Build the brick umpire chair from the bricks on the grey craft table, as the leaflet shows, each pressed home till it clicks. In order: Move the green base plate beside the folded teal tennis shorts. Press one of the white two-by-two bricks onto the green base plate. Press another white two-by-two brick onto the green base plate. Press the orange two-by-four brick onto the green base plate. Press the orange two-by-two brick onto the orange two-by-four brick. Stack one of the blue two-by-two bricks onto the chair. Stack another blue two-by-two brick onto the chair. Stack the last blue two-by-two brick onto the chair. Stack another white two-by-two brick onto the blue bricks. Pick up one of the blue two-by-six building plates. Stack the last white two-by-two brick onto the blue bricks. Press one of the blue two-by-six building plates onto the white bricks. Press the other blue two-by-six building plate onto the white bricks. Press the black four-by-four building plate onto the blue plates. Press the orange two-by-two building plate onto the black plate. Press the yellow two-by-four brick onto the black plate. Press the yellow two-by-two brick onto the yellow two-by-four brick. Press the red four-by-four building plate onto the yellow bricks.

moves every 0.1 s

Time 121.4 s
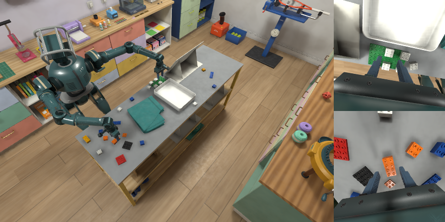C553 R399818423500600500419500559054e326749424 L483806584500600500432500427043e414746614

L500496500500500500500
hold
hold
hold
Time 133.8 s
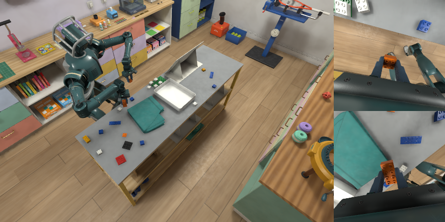C553 R416789488500600500404500473030e365736430 L415805570501600500435500424031e408739643

B523526529
B527531533
B528533535
B528532535
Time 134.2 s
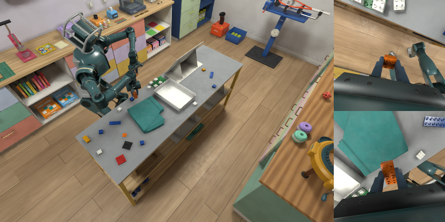C553 R435789511500600500407499463030e389736447 L425805593500600500443500418031e411739664

B526529533
B522525528
B517519521
B511512514
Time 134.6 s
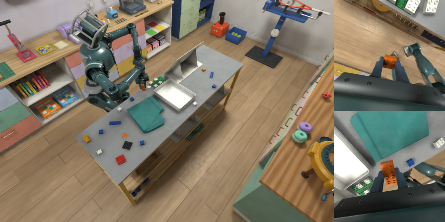C553 R447789529499600499410499457030e409736465 L432805610500600500449500414031e412739682

B504505506
hold
hold
hold
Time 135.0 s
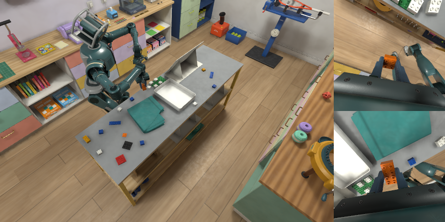C553 R448789531500600500410500456030e411736467 L432805612500600500450500414031e412739684

hold
hold
hold
R505494509500505500500
R511490519500512500500
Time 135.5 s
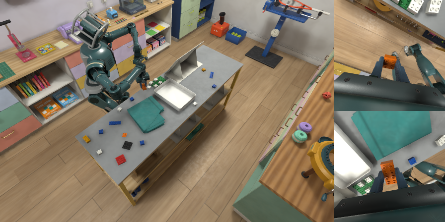C553 R449788533500600500409500459030e413735468 L432805612500600500450500414031e412739684

R518497531500517500500
R523508539500519500500
R526516544500521500500
R527519546501523500500
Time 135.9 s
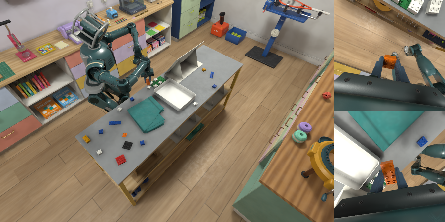C553 R457789547499600499402499482030e426734483 L432805612500600500450500414031e412739684

R527521546501523499500e528502544
R527522546500523499500
R527522546500524500500
R527523546501524500500
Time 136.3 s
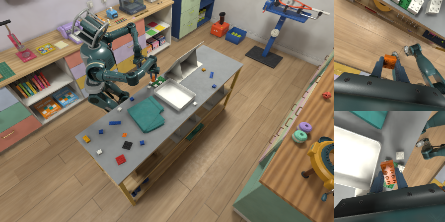C553 R469798568499600499402499517030e437736504 L432805612500600500450500414031e412739684

R528523546501523499500
R527523544500523499500
R525523541500522499500
R521523535500519499500
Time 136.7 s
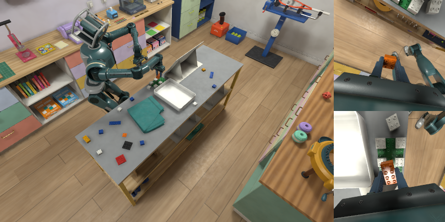C553 R481810590499600500416499555030e441743528 L432805612500600500450500414031e412739684

R516522525500515499500
R510519516500511499500
R505511507500506499500
R502504502
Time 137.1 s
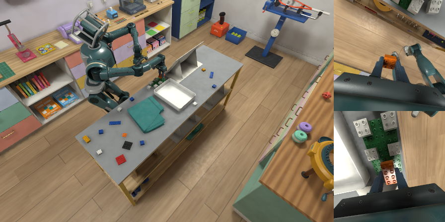C553 R486817598500600499427500568030e440749540 L432805612500600500450500414031e412739684

hold
hold
hold
R499502495
R498505491
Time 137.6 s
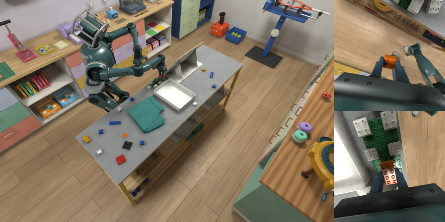C553 R486817598500600499427500568030e440749540 L432805612500600500450500414031e412739684

R499508493
R500510498
R500511500
R500510500
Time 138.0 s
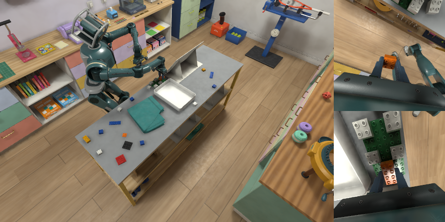C553 R485822596500600499427500568030e440751538 L432805612500600500450500414031e412739684

R500506500
hold
hold
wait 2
R500501500
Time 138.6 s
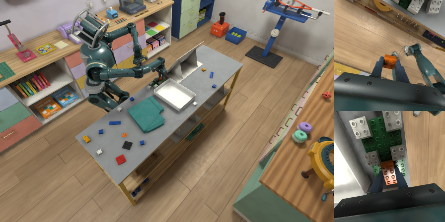C553 R485823596500600499427500568030e440752538 L432805612500600500450500414031e412739684

hold
R500503500
R500505500
R500507500
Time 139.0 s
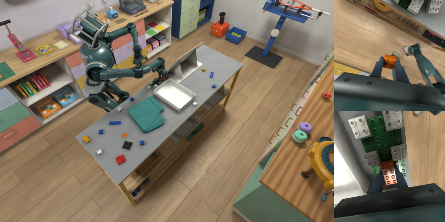C553 R485824596500600499427501568030e440752539 L432805612500600500450500414031e412739684

R500511500
R500514500
R500517500
hold
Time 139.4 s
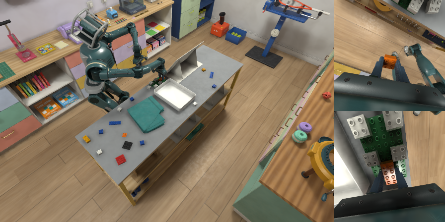C553 R485825596500600499427501568030e440753539 L431805612501600500450500414031e412739684

hold
R500515500
hold
R500514500
R500508500
R500502500500500501512
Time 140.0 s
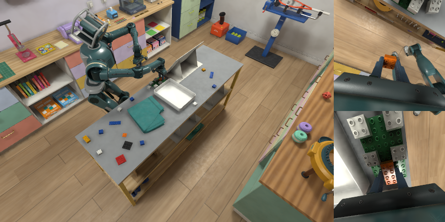C553 R485825596500600499427501568030e440753539 L432805612500600500450500414031e412739684

R500501500
R500500500
hold
R500496500
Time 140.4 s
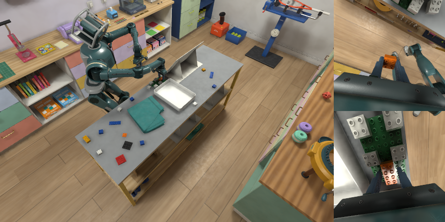C553 R485825596500600499427500568042e440753539 L432805612500600500450500414031e412739684

R500484500
R500472500
R500479500
R500493500
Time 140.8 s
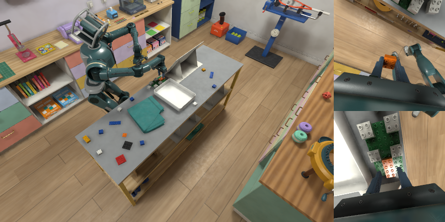C553 R485817596500600499427500568042e441749538 L432805612500600500450500414031e412739684

hold
hold
hold
Re500491501
R500501500e500485503 Le500500499
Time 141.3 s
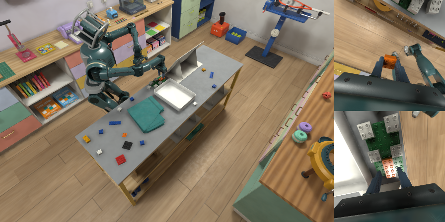C553 R485817596500600500427500568042e441747538 L432805612500600500450500414031e412739684

Re499484506
Re498484506
Re498487505
hold
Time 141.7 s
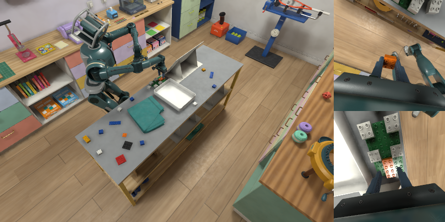C553 R485817596500600500427500568042e440740540 L432805612500600500450500414031e412739684

hold
hold
R499486495500494500500
R498472487500488500500e499478482 L502499500
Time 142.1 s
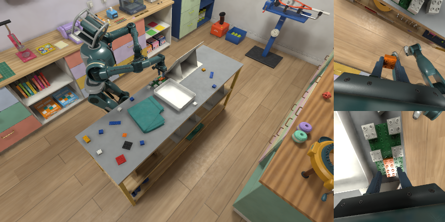C553 R485814595500600500424500565042e440739539 L432805612500600500450500414031e412739684

R494468472500484500500 L509492496500501500500
R490473458500481500500 L518488492500503500500
R489479445500478500500 L532492486500505500500
R488487440500477500512 L543500482500505500500
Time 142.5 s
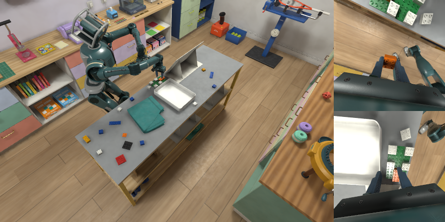C553 R482802578500600500409500541042e439728520 L440801609500600500446500416031e414738680

R487493437500476500500 L550508480500506500500
R486498436499477501500e480495444 L551512479500506499500
R486500436499477501500e476498447 L552514479500506499500
R487501438500477500500e474503450 L551516480500506499500
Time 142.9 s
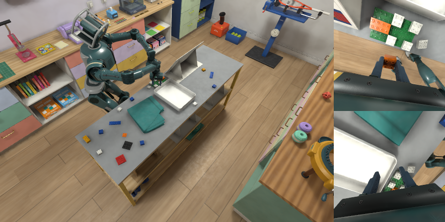C553 R476800547500600500400500502054e431725494 L466806600499600500438499422031e422743663

R488504442500479500500 L547517481500506498500
R489506449499481500500 L541517484500505498500
R491511461499485501500 L531518488500504499500
R495513474499489501500 L520517492500503499500
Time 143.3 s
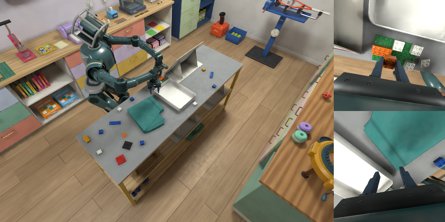C553 R472804526500600500403500476054e420729477 L481814594500600500433500426031e425749644

R497509487499494500500 L510512496500502499500
R499503497500498500500
hold
hold
hold
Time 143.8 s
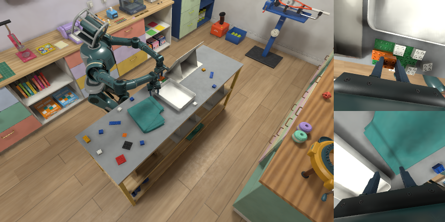C553 R471805525500600500404500472054e419731475 L483816593500600500432500427031e425751641

L502503504
L503506506500499500500
L502507505
L501505502
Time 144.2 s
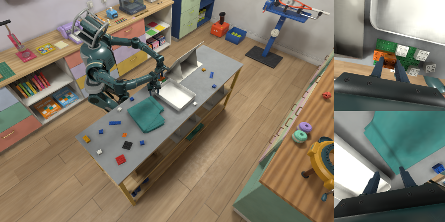C553 R471805525500600500404500472054e419731475 L484817595500600500432500426031e425752641

L500503500
hold
hold
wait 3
L500501500
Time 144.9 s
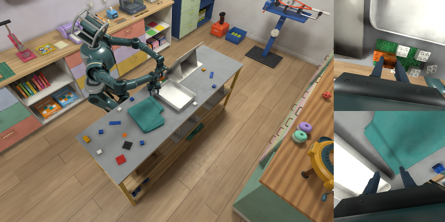C553 R471805525500600500404500472054e419731475 L484819595500600500432500426031e425753641

L500503500
L500504500
L500506500
L500508500
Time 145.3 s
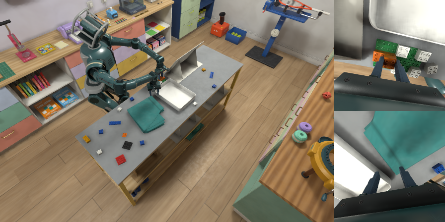C553 R471805525500600500404500472054e419731475 L484820595501600500432500426031e425753641

L500510500
L500511500
hold
hold
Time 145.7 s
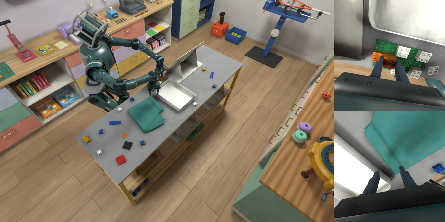C553 R471805525500600500404500472054e419731475 L484820595500600500432500426031e425754640

R499492490 L500505500
R497485479 L500500500500501500512
R494487465
R491495453e471504476 L500498500500500500500
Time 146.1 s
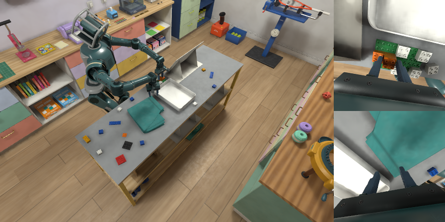C553 R470801516500600500404500472054e413731469 L484820595500600500432500427043e425754641

R488502446499501500500e467511475 L500491500e500491501
R488505443e465519475 L499482500
R488507443 L492470500
R488509442 L482460499
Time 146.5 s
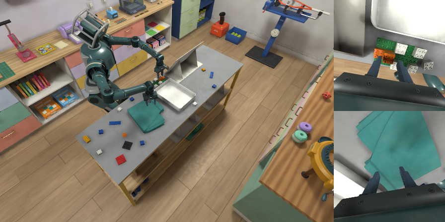C553 R465802491500600500404500473054e398738458 L482812595500600500432500427043e425748643

R489508444 L465464499
R489508445499501500500 L449474498e495481537
R489508445 L440485498e494484533
R488508443 L436493498500500501512e493489529
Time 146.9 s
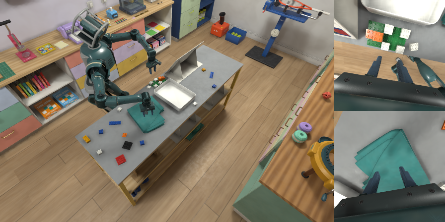C553 R460806466499600500403499474054e387743453 L462800593501600500432501427043e423740658

R488508442 L433499497e494494522
R489508443 L435501496e496496513
R488509442499501499500 L439503497e497496509
R488510444 L447505498
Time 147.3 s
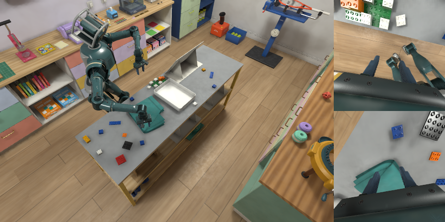C553 R455810440500600500403500474054e382746452 L434800591501600500432500427055e421737665

R489510448499501500500 L459510498
R492511454 L471514498
R494514466 L485510499
R496515477 L495504500
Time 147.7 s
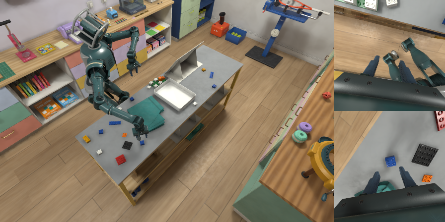C553 R451814422500600500403500475054e385745453 L421804590501600500432500427055e421739665

R499510488
hold
R500500500
hold
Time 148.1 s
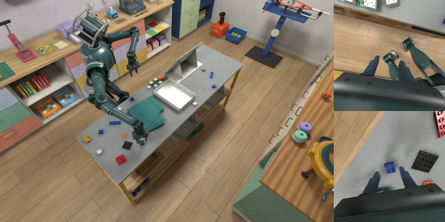C553 R451817417500600500403500475054e387746453 L421805590500600500432500427055e421739665

hold
hold
R499511501
R499520502
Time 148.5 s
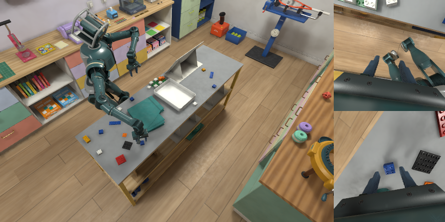C553 R450821417500600500403500475054e387746453 L421805590500600500432500427055e421739665

R499520501
R500515500
R500509500
R500505501
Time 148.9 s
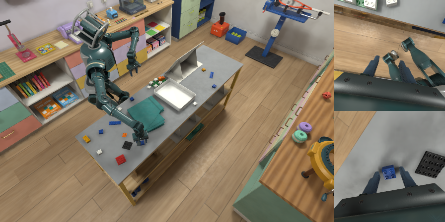C553 R450826418500600500403500475054e389747454 L421805590500600500432500427055e421739665

hold
R500501500
R500500499500500500468
hold
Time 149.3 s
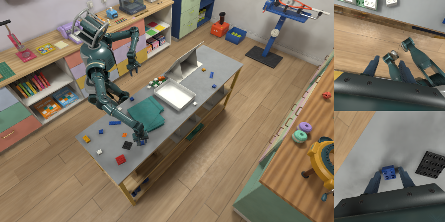C553 R450827418500600500403500475045e389747454 L421805590500600500432500427055e421739665

R500500500
hold
hold
hold
hold
R500500500500500500491
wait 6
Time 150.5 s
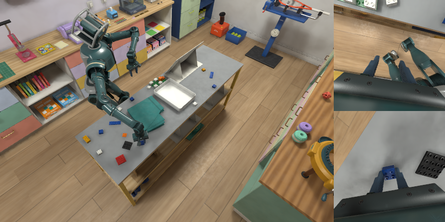C553 R450827418500600500403500475030e389747454 L421805590500600500432500427055e421739665

R500491501
R501482504500499500500
R505476521500497500500
R509476540500495500500
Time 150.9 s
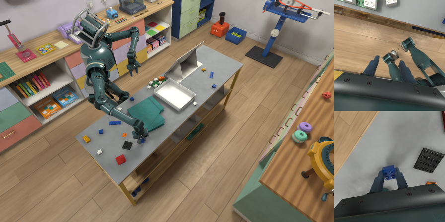C553 R451820422500600500404500473030e385746453 L421805590500600500432500427055e421739665

R512481553500494501500
R513489560501494501500
R513495563501494500500
R513497563501494500500
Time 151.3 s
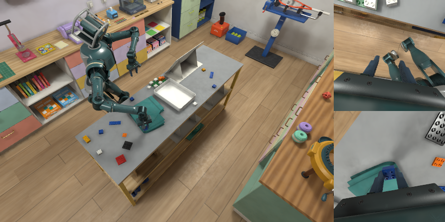C553 R456814447500600499407500464030e383746452 L421805590500600500432500427055e421739665

R513497563501494500500
R513498563501494500500
R513498563501494501500
R514497563501494501500
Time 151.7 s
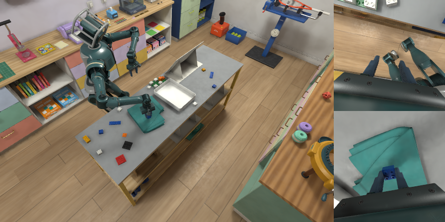C553 R461813471500600499410500457030e391744455 L421805590500600500432500427055e421739665

R514497564501494500500e532490514
R513498563501494500500e534489517
R513497562501494500500e538491522
R513498561500494500500e538494525
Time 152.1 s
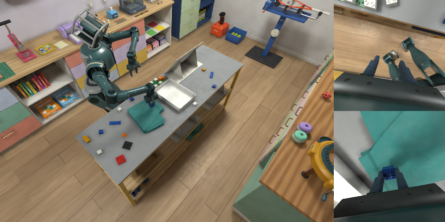C553 R467812503500600499415499448030e406740463 L421805590500600500432500427055e421739665

R514497563501494500500e538494529
R514497563501494500500e538493534
R514497562500494500500
R513497562500494500500
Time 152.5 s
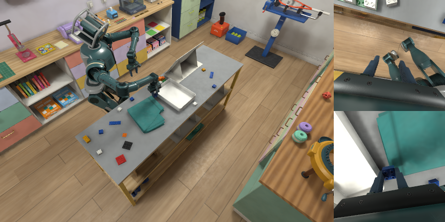C553 R472811527499600499419499441030e423737478 L421805590500600500432500427055e421739665

R513497562501494500500
R513497562501494499500
R514497561500495499500
R514498562500494500500e522500555
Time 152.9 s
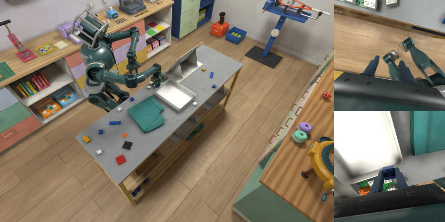C553 R479809558500600499425499433030e436738500 L421805590500600500432500427055e421739665

R513500557501494500500
R511502550501495499500
R508507537500496499500
R506511525500497499500
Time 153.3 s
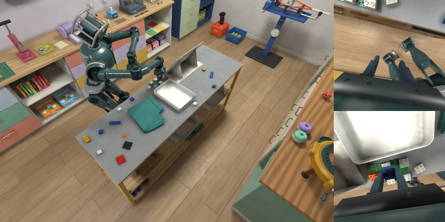C553 R483810581499600499431499428030e441740521 L421805590500600500432500427055e421739665

R504508512
hold
hold
hold
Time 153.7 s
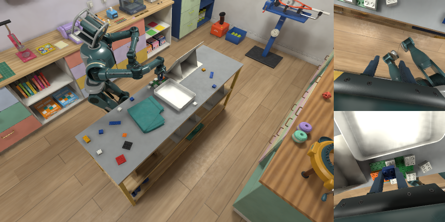C553 R484813584500600500432500427030e441742524 L421805590500600500432500427055e421739665

R500500500
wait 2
R499502497
R499505495
R500508496
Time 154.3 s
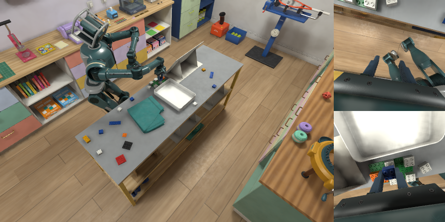C553 R483814583500600500432500427030e441742523 L421805590500600500432500427055e421739665

R500510498
R500511499
R500511500
hold
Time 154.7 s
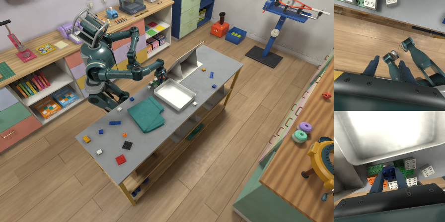C553 R484818582500600500432500427030e441744523 L421805590500600500432500427055e421739665

R500502500
hold
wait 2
R500503500
R500505500
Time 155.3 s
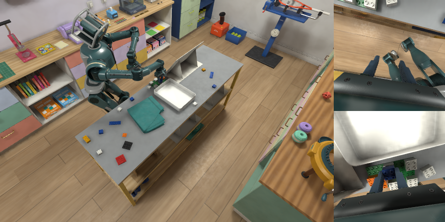C553 R484819582500600500432500427030e441745523 L421805590500600500432500427055e421739665

R499507500
R500508500
R500510500
R500511500
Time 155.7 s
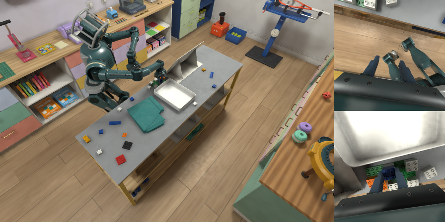C553 R484820582500600500432500427030e441746524 L421805590500600500432500427055e421739665

R499510500
hold
hold
R500505500
R500501500500499501512
